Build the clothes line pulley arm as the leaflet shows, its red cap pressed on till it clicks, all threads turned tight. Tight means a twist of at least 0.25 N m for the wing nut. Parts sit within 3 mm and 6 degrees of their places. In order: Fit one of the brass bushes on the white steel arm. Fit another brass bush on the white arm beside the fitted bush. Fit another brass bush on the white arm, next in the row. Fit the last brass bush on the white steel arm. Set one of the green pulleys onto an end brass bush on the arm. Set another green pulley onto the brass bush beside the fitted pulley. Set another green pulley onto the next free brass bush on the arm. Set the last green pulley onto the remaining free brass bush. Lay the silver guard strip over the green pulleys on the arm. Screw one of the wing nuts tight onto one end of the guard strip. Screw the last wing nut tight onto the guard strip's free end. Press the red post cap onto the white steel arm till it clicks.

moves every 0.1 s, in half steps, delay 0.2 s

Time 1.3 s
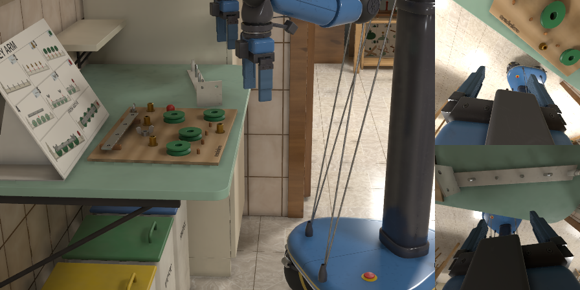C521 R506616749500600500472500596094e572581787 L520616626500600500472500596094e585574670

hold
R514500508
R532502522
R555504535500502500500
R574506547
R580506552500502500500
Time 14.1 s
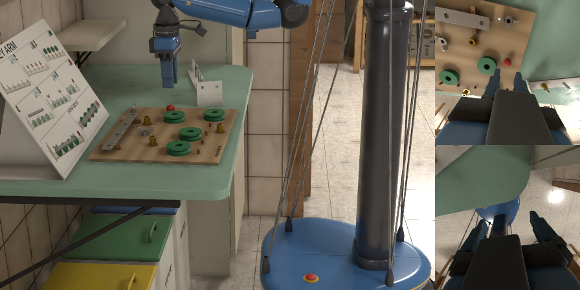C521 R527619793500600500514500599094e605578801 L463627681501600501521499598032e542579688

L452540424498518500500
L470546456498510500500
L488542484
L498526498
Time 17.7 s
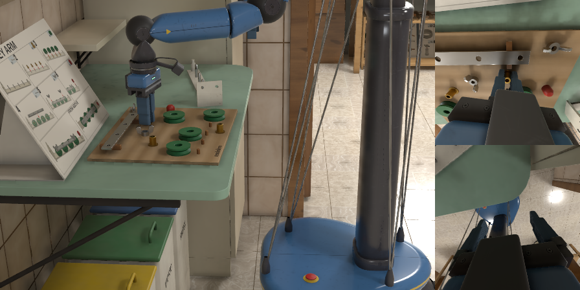C521 R527619793500600500514500599094e605578801 L453644665500600500534500594015e530575683

L524412548
L540440584
L551478614
L557496624
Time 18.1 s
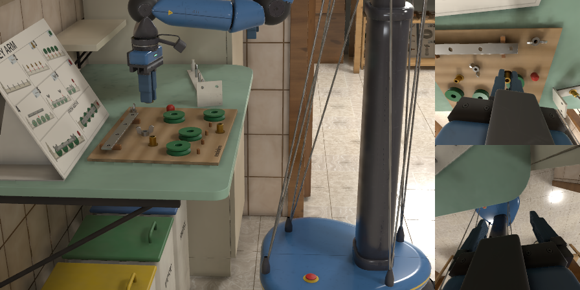C521 R527619793500600500514500599094e605578801 L456627672499600499534501594015e537578687

L559500626
L561502628
L559502626
L559502626
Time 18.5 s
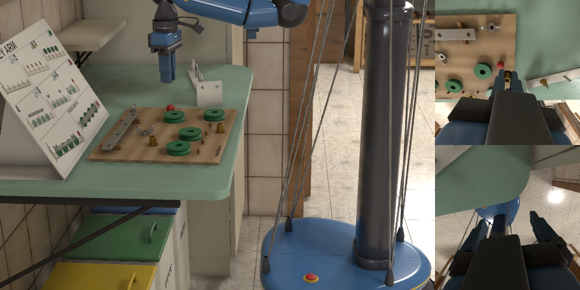C521 R527619793500600500514500599094e605578801 L469626700500600499534501594015e549581693

L559504626
L553518618
L547534604
L532546566
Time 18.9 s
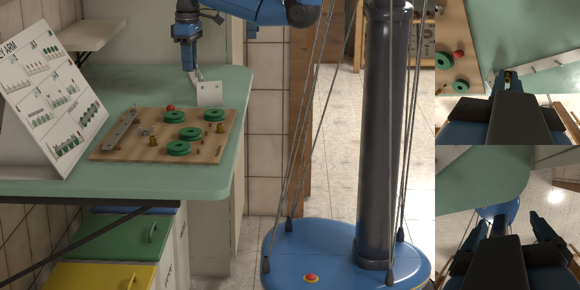C521 R527619793500600500514500599094e605578801 L482627727499600499534501594015e554581696

L514550528
L504534506
hold
hold
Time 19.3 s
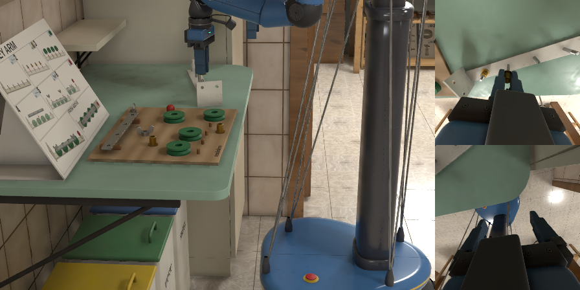C521 R527619793500600500514500599094e605578801 L487636739500600499534500594015e555582697

hold
hold
L500502502
L500506502
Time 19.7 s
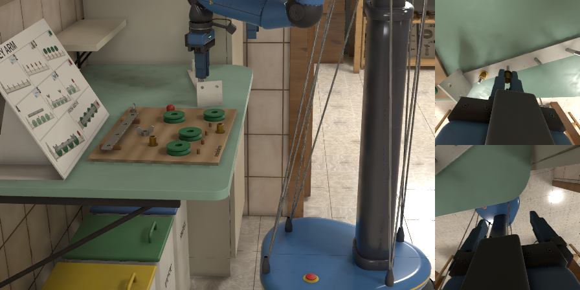C521 R527619793500600500514500599094e605578801 L487637739500600500534500594015e555582697

L500512502
L500518500
L500518500
L502518500
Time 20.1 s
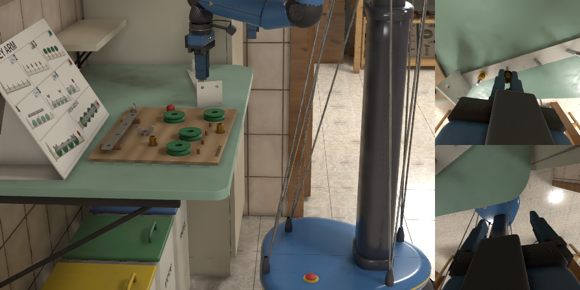C521 R527619793500600500514500599094e605578801 L487639739500600500534500594015e555582697

L502520500
L502520500
L502518500
L502516500
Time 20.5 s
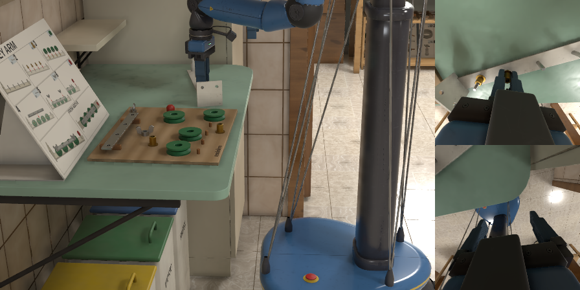C521 R527619793500600500514500599094e605578801 L487643739500600500534500594015e555582697

L502510500
hold
hold
L502500500500500500513
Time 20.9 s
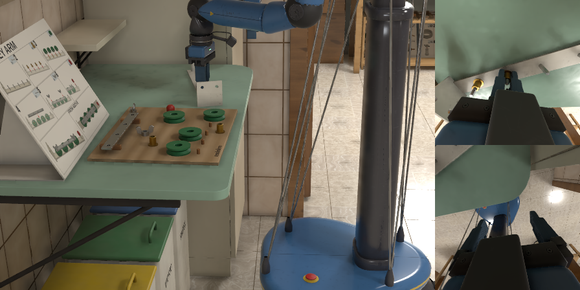C521 R527619793500600500514500599094e605578801 L487646739500600500534500594015e555582697

hold
hold
hold
hold
hold
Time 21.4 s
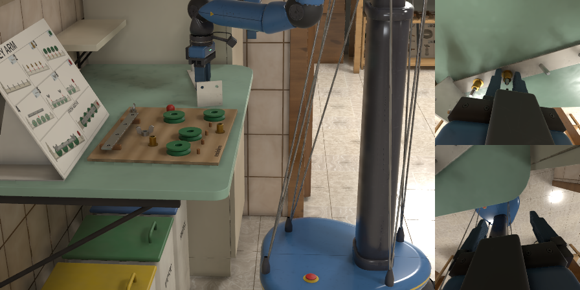C521 R527619793500600500514500599094e605578801 L488646739500600500534500594028e555582697

L498498500
hold
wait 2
L500476500
L500446498
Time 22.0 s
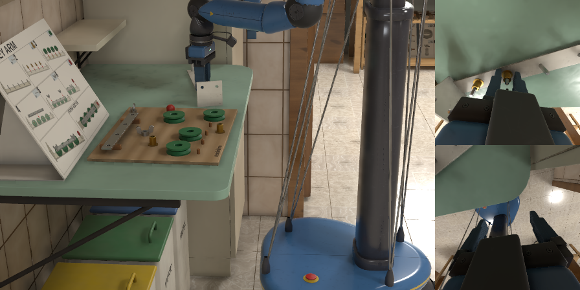C521 R527619793500600500514500599094e605578801 L487646739500600500534500594028e555582697

L504420480500498500500
L506412454500494500500
L510440416500488500500
L517476382500484498500
